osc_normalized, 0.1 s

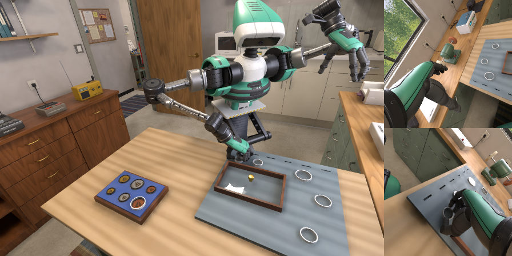R 367 -263 14, 0 0 -100, 53 85 0, 18, tips 17 22 107, 17 68 108, 7 44 74, -10 40 66, -21 39 59. L 493 27 363, 0 0 -100, -100 0 0, 96, tips 15 12 123, 21 -106 124, 4 -106 125, -13 -107 122, -28 -104 102. Base. Camera 905 -671 564, -81 31 -49, 39 92 -8

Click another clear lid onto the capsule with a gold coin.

[0.001, 0.000, 0.013, 0.000, 0.000, 0.000, 0.94, 0.000, -0.020, -0.005, 0.001, 0.021, -0.005, 0.000, 0.000, 0.000, 0.000, 0.000, 0.000, 0.000, 0.000, 0.000, 0.000, 0.000, 0.000, 0.000, 0.000, 0.000, -1.00, 0.000, 0.000, 0.000, 0.000, 0.000, 0.000, 0.000, 0.000, 0.000, 0.000, 0.000, 0.000, 0.000, 0.000, 0.000, 0.000, 0.000, 0.000]
